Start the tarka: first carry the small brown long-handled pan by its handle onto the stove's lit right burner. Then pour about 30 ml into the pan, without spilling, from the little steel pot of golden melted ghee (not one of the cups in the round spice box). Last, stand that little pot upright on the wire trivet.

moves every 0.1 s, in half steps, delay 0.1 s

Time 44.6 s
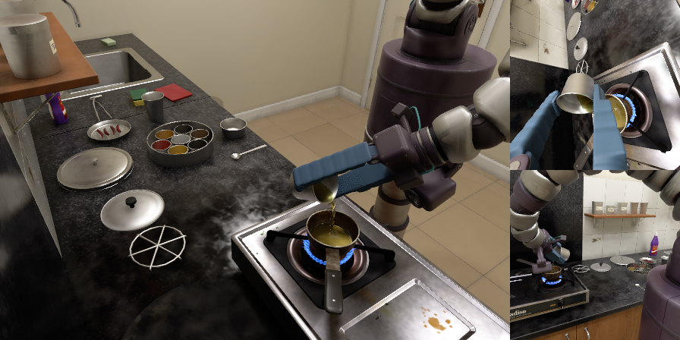C536 R534606381426563522566564539073e616515399

hold
hold
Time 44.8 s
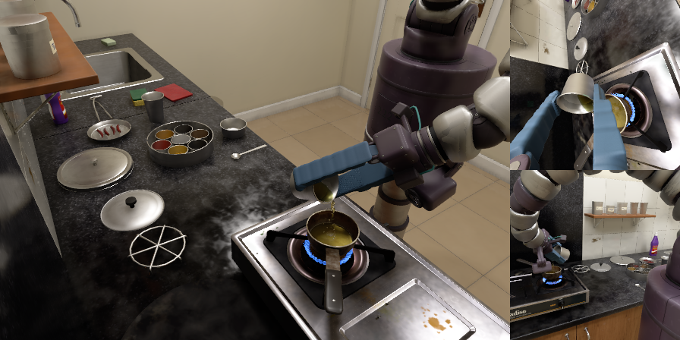C536 R534606381426563522566564539073e616515399

R501498502497500497500
R501498502492500492500e499474494
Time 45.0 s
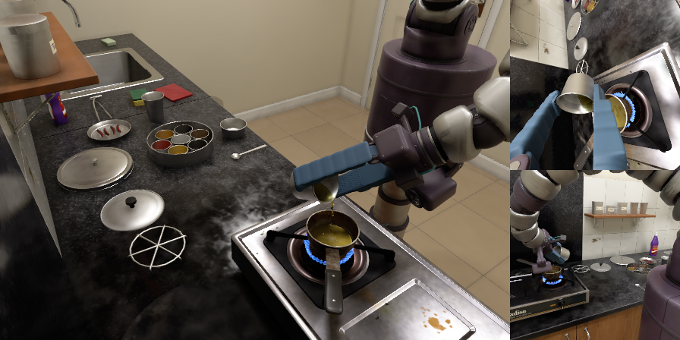C536 R534606381426563522566564539073e616515399

R501498502483500484500
R503498505477500476500
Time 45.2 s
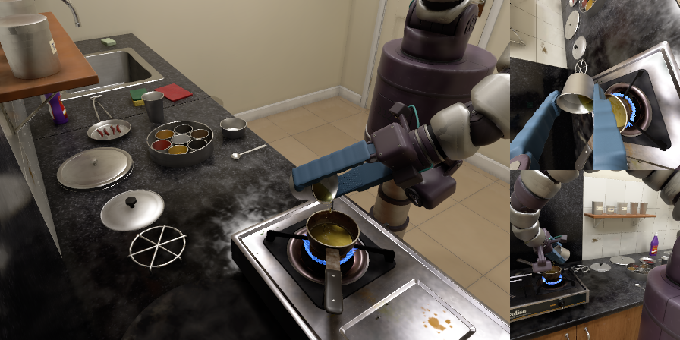C536 R534606380428566520568563537073e616512399

R501496502474500473500
R503498503474500473500
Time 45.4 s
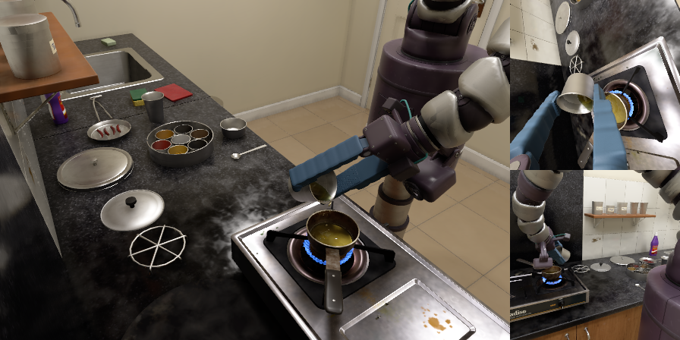C536 R534607381434574514574560532073e614506400

R501496502475500475500
R501492504474500473500
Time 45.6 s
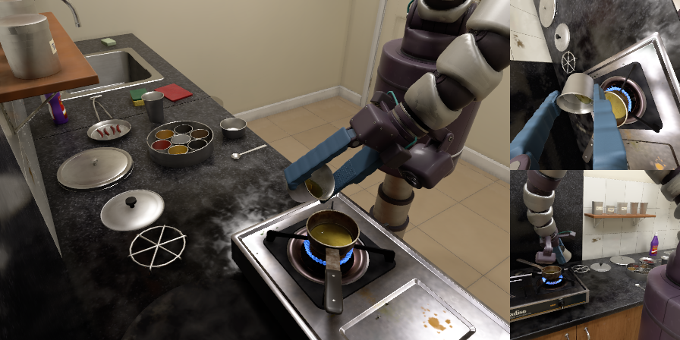C536 R534607381442581506580554526073e609499402

R495490511474500473500
R490488516476500473500
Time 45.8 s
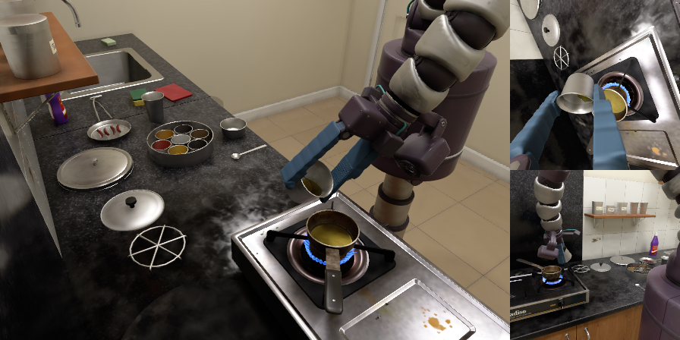C536 R534607380451587498585548521073e601492406

R484482515474502473500
R475482517474504473500
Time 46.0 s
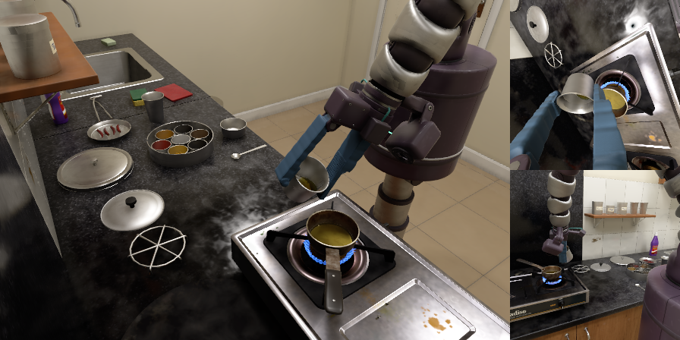C536 R533606382459591490589542517073e591486413

R457486514475510475500
R437492511477518478500
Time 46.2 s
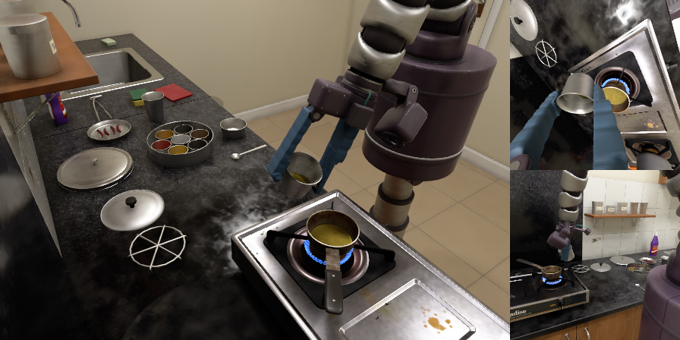C536 R530604383469593481593534512073e577481423

R415500510480524483500
R402504505484530490500
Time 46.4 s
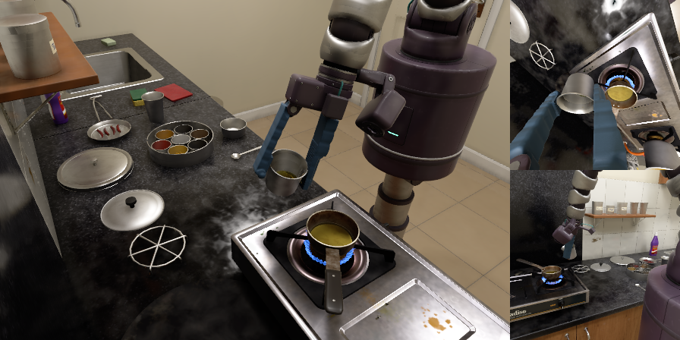C536 R523604385476594475597525503073e563481432

R397506499487534495500
R396506495488534497500
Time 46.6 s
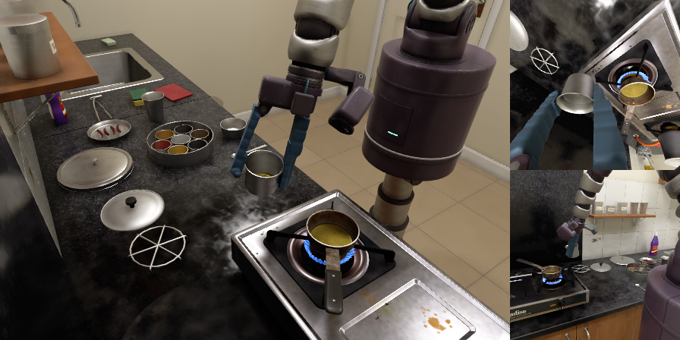C536 R512605386479594471598519492073e553485437

R399512493488534499500
R402516494489532501500
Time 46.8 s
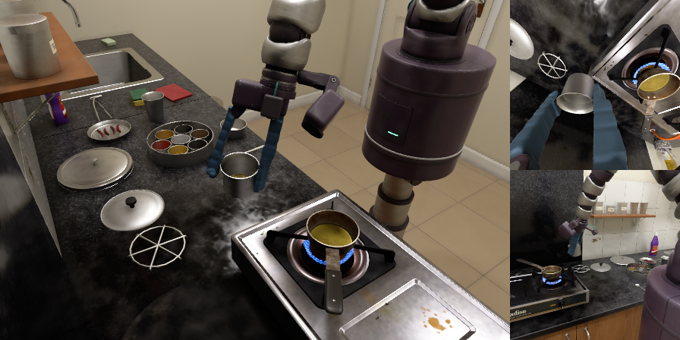C536 R501606385478593470596516478073e545490439

R407526493491530502500
R414530491491528502500
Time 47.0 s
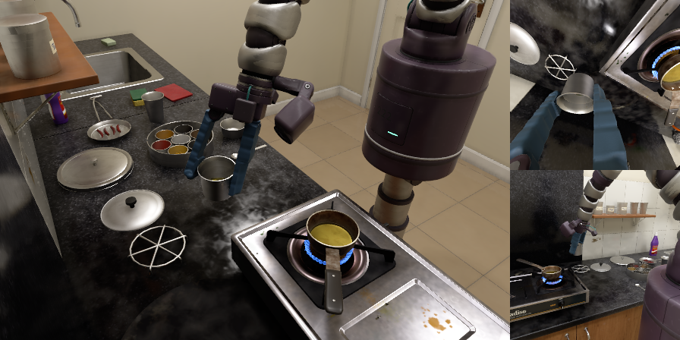C536 R490609385476592469593513466073e540495439

R424536490493526502500
R432542491493522504500
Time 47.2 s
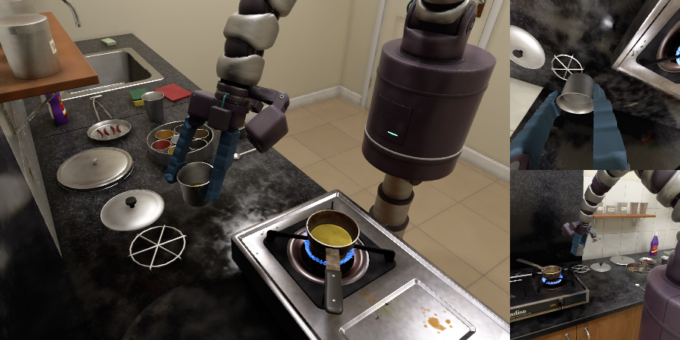C536 R479613385474592469589511456073e536502437

R444552492495520503500e472562470
R450554494497518503500e475566467
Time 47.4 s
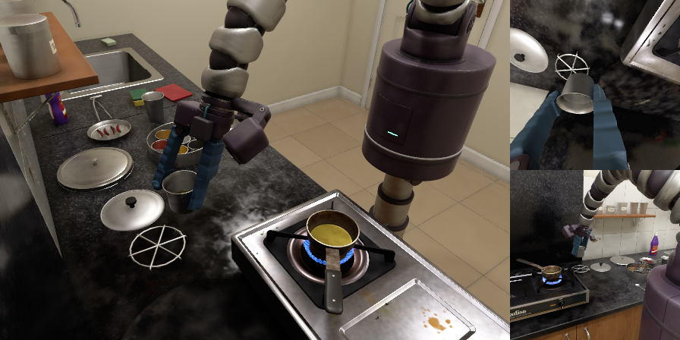C536 R471618385471591470585510448073e532509435

R463556493497512503500
R467558490497510503500
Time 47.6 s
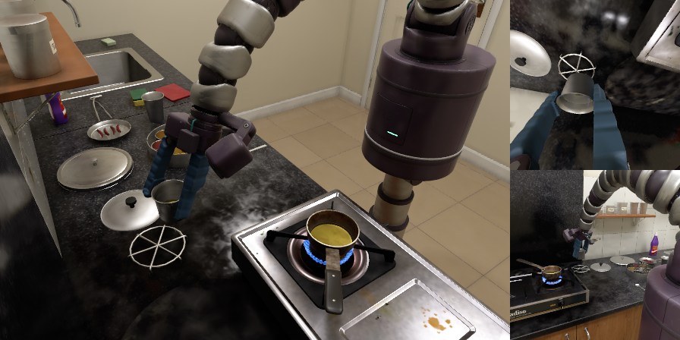C536 R465624385469591471581509442073e529516432

R473556491497510503500
R480552491499508504500
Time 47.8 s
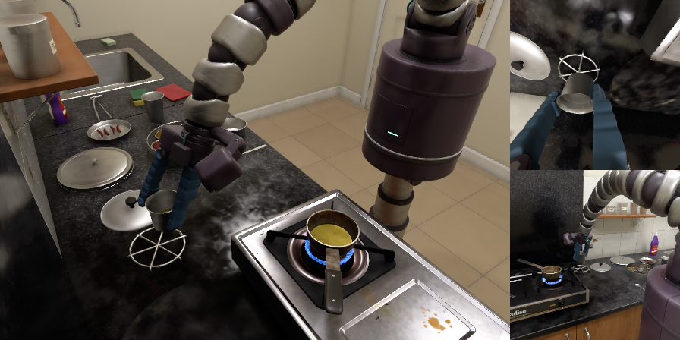C536 R461631385468590472579509439073e527524430

R488540491500506502500
R495526488
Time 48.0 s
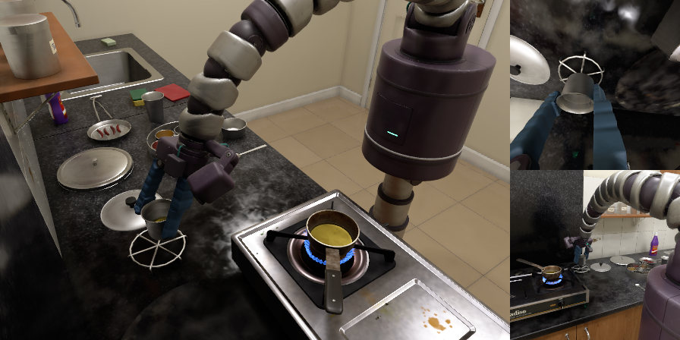C536 R457637385466590473576510436073e526530429

R499506489
R503500495500500502500
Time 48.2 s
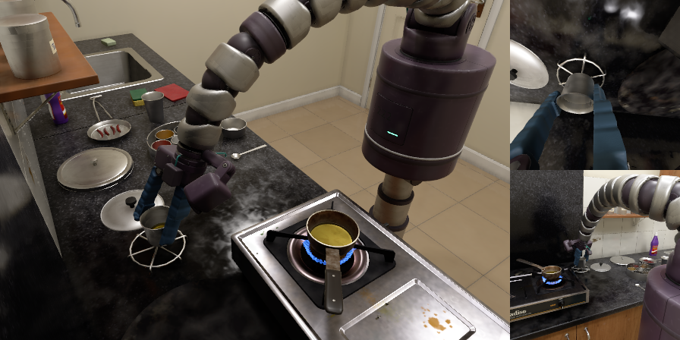C536 R456641384466590474575510435073e526534427

hold
R505496497
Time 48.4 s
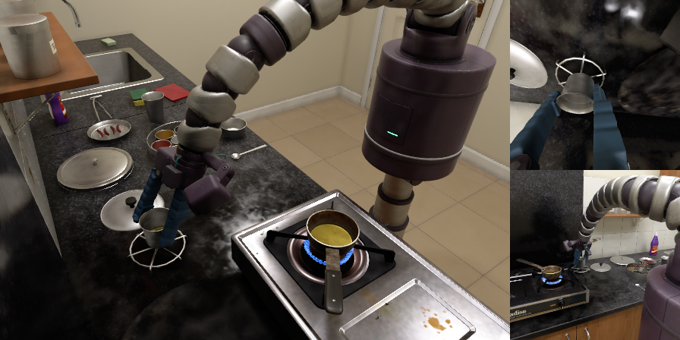C536 R456641384465590473575510435073e526535427

hold
R498500500
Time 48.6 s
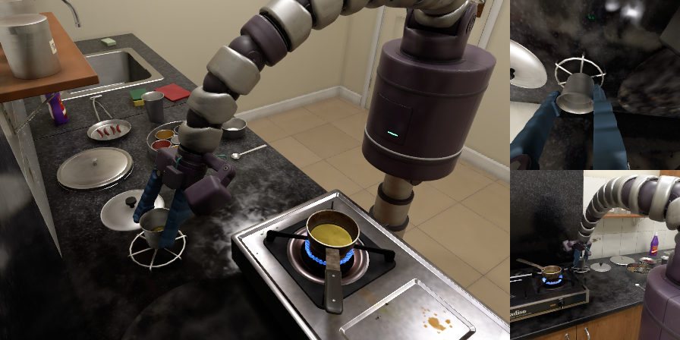C536 R456641384465590473575510435073e526535427

R493506502
R493512504
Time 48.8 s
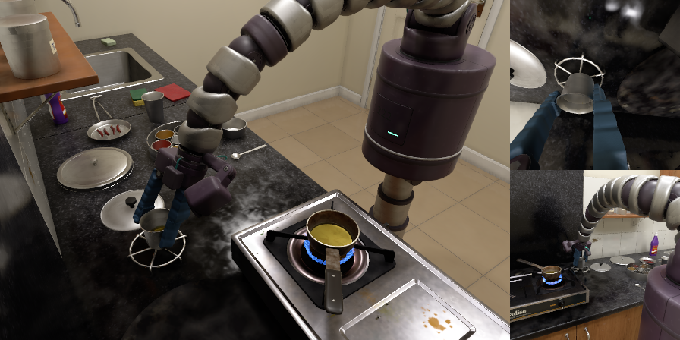C536 R456641383465590474575510435073e526535427

R495512505
R497508503
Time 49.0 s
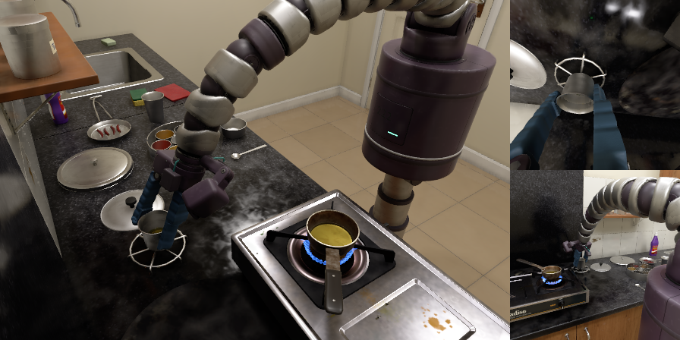C536 R455643384465590474575510435073e525537427

hold
R500496502
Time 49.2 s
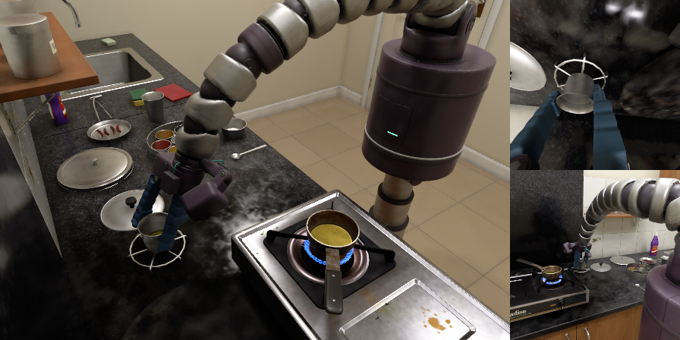C536 R455645384465590474575510435073e525539427

R500496502500500500521
hold
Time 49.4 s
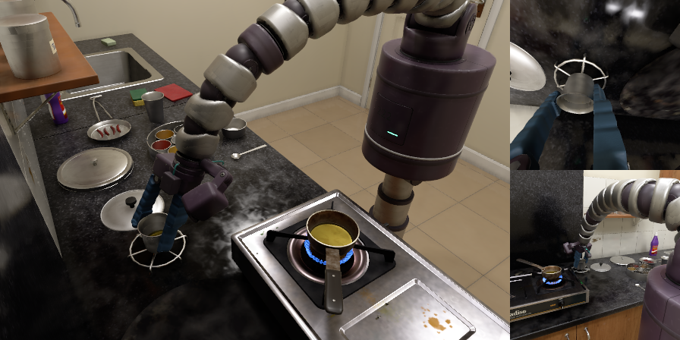C536 R454645384465590473575510435073e525539427

hold
hold
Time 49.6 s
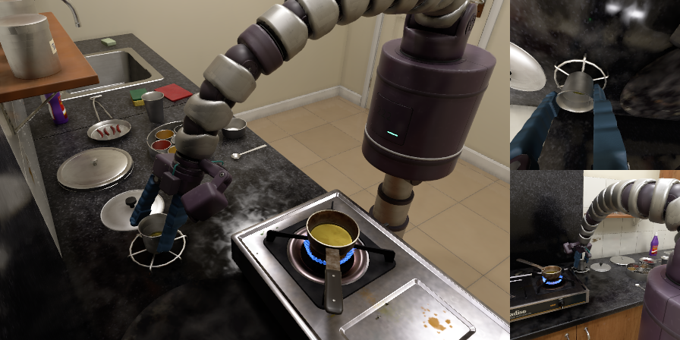C536 R454645384465590474575510435086e525539427

hold
hold
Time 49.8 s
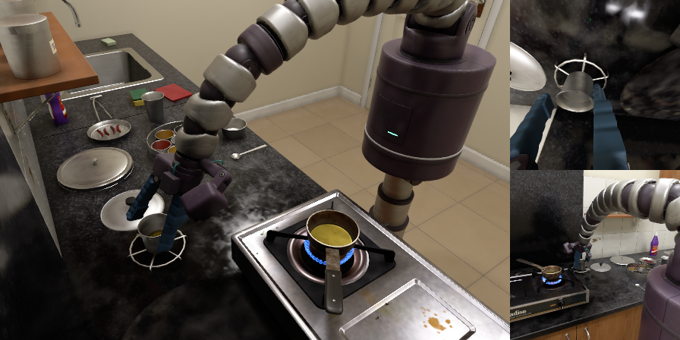C536 R454645384465590474575510435094e525539427

hold
hold
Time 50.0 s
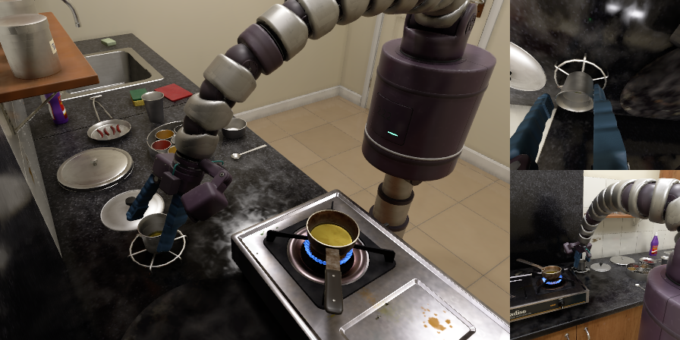C536 R454645384465590474575510435094e525539427

R502496500
R502496499
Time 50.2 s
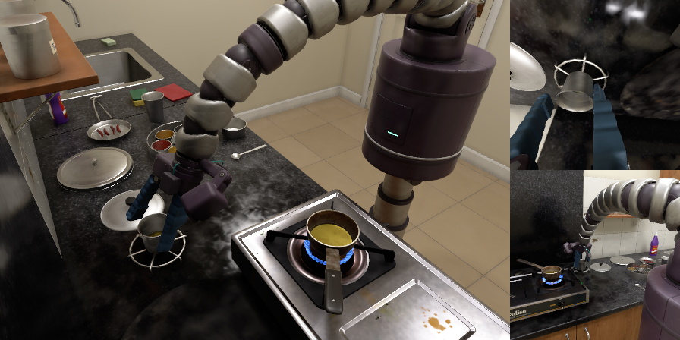C536 R454645384465590474575510435094e525539427

hold
hold
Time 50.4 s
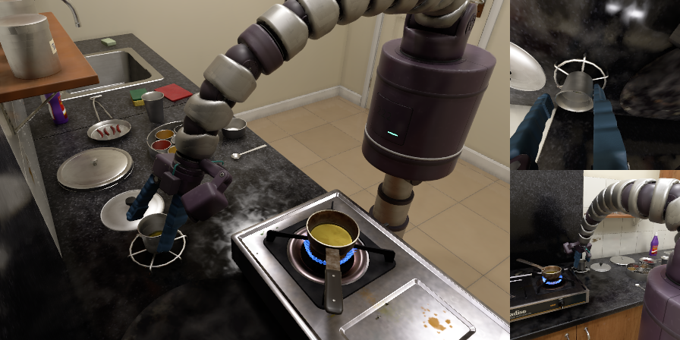C536 R454645384465590473575510435094e525539427

hold
R506488501498500500503
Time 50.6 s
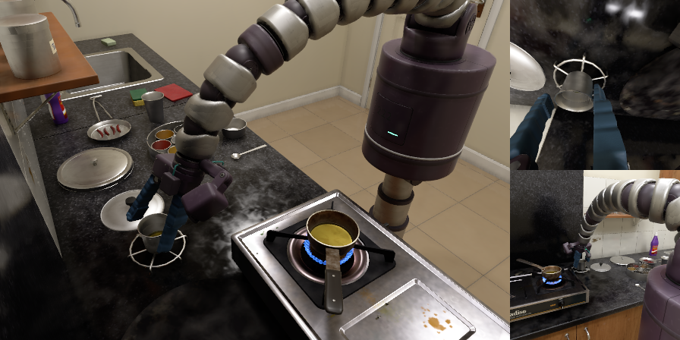C536 R455645384465590474575510435094e525539427

R514478501498500500506
R525456506499500498500
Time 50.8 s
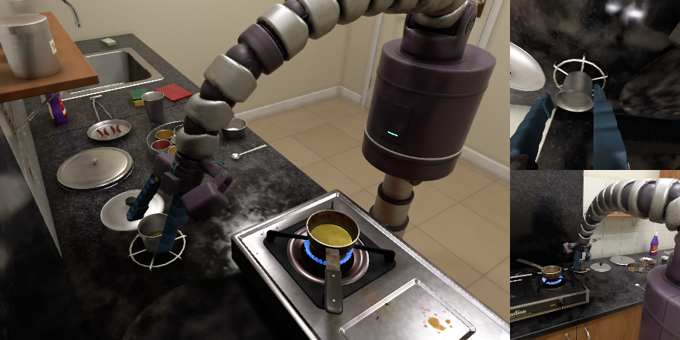C536 R455644383465590473575510435096e525538427

R536436511499500496500
R535412515495500495500
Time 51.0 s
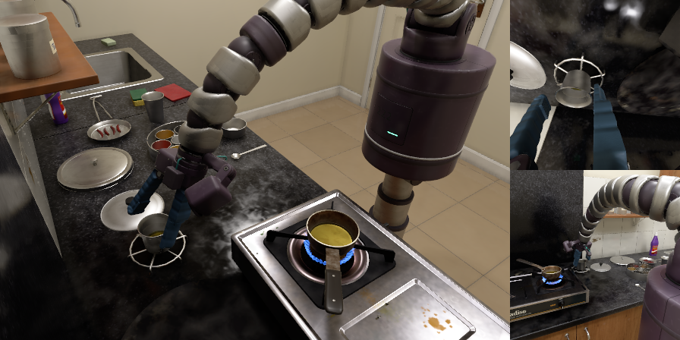C536 R457640384466590472575509435100e526533428

R536406521496500491500
R532408522496500491500
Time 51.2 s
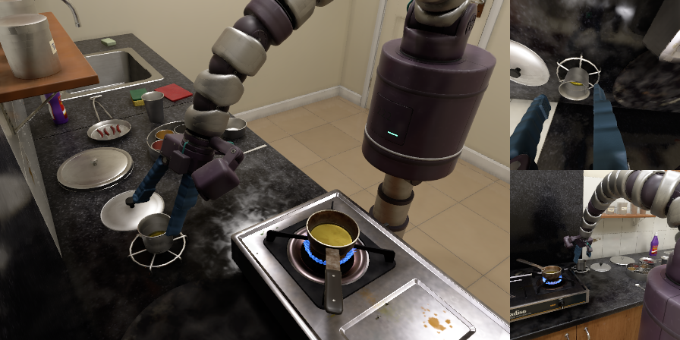C536 R461631385466589471575507435100e527523432

R528414519496500493500
R525436516498500493500
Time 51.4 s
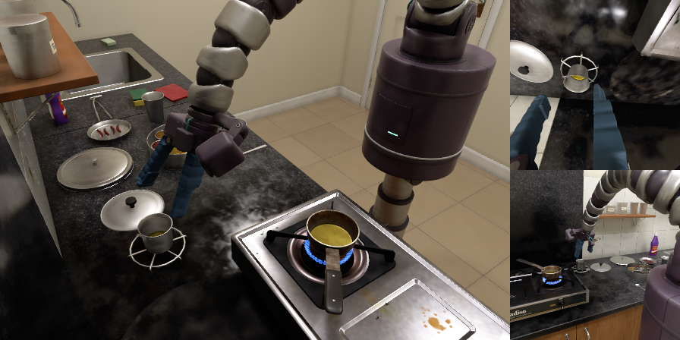C536 R464621387468590469575504434100e529513436

R516458510499498494500
R507480504
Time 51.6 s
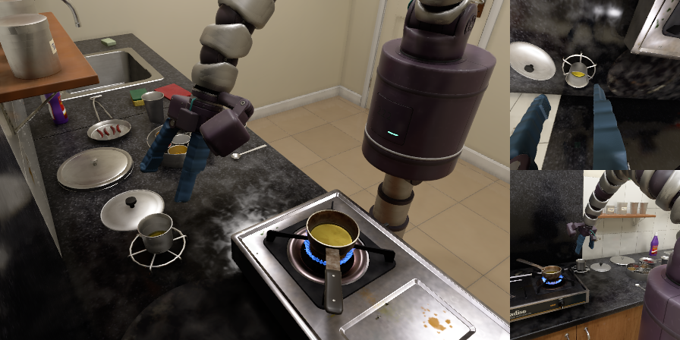C536 R467614389470590468575502434100e530506440

hold
hold
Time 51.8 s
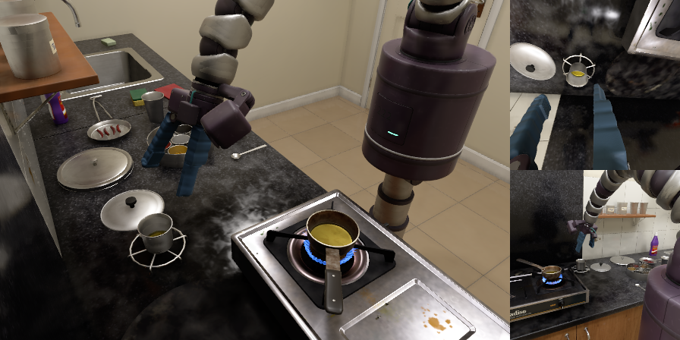C536 R468612390472590467576500435100e530504441

hold
hold
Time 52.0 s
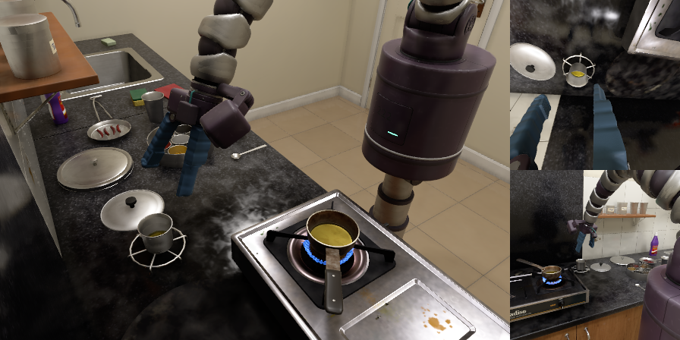C536 R468612390472590468576500435100e530504440

hold
hold
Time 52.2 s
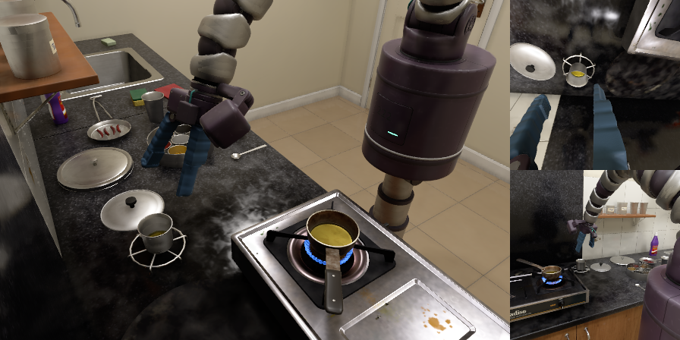C536 R468612390472590468576500435100e530504440

hold
hold
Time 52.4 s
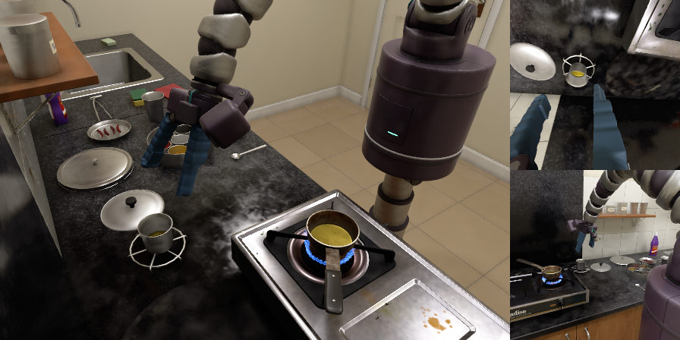C536 R468612390472590468576500435100e530504440

hold
hold
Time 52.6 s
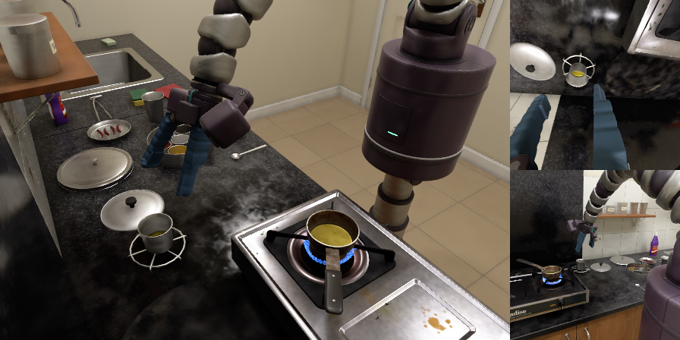C536 R468612390472590468576500435100e530504440

hold
hold
